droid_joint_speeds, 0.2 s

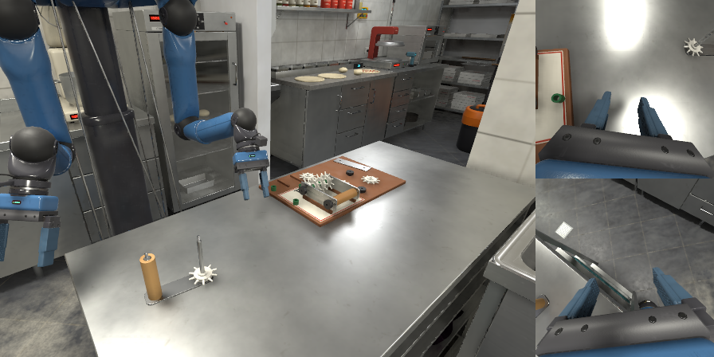R joints 13 -14 133 -18 -92 -149, 397 -361 97, 35 -40 -85, -75 -66 0, 94. L joints 3 -9 121 17 -80 154, 488 171 71, 53 -27 -80, -42 -91 2, 48. Torso joints 723. Base. Camera 1068 -339 509, -65 62 -45, 69 72 1

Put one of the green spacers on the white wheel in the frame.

[0.00, 0.00, 0.00, 0.00, 0.00, 0.00, 0.00, 0.49, -0.32, 0.30, -0.12, 0.09, 0.11, 0.49, 0.000, 0.000, 0.000, 0.00]
